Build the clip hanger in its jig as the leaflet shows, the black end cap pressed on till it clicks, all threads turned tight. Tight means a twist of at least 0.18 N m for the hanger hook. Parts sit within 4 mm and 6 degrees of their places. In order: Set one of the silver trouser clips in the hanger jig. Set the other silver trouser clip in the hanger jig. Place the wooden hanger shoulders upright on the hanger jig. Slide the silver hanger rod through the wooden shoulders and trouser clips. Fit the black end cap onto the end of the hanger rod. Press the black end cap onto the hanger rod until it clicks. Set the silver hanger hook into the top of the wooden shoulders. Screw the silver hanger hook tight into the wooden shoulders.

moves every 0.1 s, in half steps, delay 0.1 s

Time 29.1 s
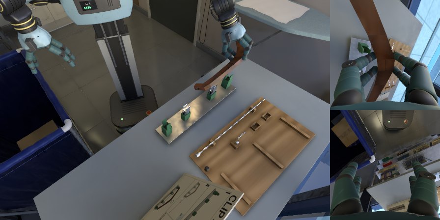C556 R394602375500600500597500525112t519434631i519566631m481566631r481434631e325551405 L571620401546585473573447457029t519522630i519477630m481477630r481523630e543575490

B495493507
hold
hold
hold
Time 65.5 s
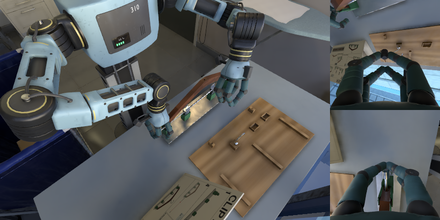C556 R486652328496598479436514575000t519498631i519508631m481536631r481463631e427573302 L548615341491589454585530542010t519512631i519486631m481495630r481505630e564597436

L550498625504452543500
L561510620505454545500
L565516619505456547500
L567518617503456547500
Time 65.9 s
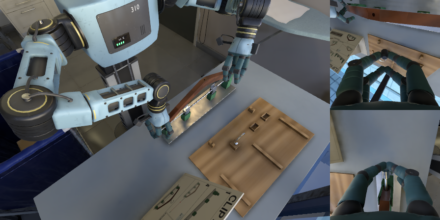C556 R486652328496598478436514575000t519498631i519508631m481536631r481463631e427574302 L556614363483586451559548565010t519512631i519486631m481495630r481505630e564594462

L565518617503456547500
L566520615505456547500
L566524611507456548500
L568534601508458552500
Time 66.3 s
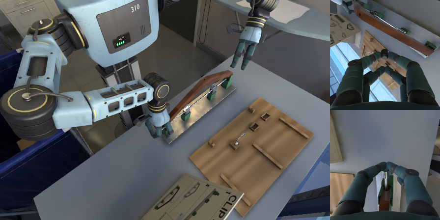C556 R486652328496598478436514575000t519498631i519508631m481536631r481463631e427574302 L569618387471579446519560578010t519512631i519486631m481495630r481505630e554569488

R498500500 L565546591510460556500
R502500502502500500500 L557564575511466560500
R505498507 L551576562513470563500
R509498509506498499500 L547584552513474563500
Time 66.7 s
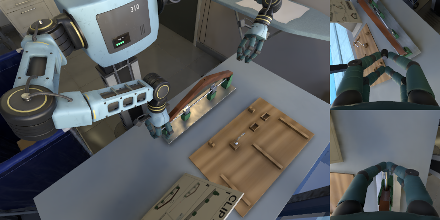C556 R487652328496598479436513575000t519498631i519508631m481536631r481463631e427574302 L580627402458570442479555581010t519512631i519486631m481495630r481505630e554570488

R510496512509498497500 L544590543514476565500
R514496514510498498500 L539594538514478565500
R516496513510500498500 L527594532514480567500
R519498511509500497500 L497586518516484567500
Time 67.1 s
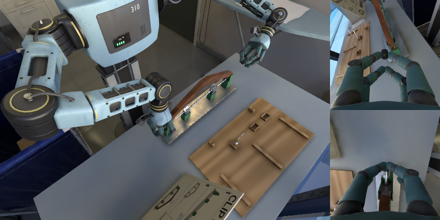C556 R489651330497599484435510575000t519498631i519508631m481536631r481463631e428574302 L589642410442554439449534579010t519512631i519486631m481495630r481505630e558592479

R517498509509500497500 L463576503514488565500
R511498506 L441558487512492554500
R506498503504498499500 L436540482510496540500
R502498502 L453520487507500523500
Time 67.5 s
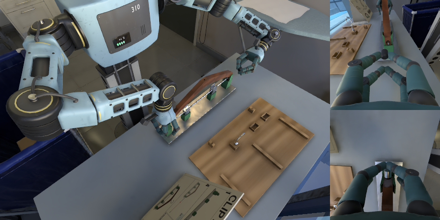C556 R492651332498599488435508576000t519498631i519508631m481536631r481463631e429575302 L584655411430534437435506576010t519512631i519486631m481495630r481505630e557604471

hold
hold
hold
hold
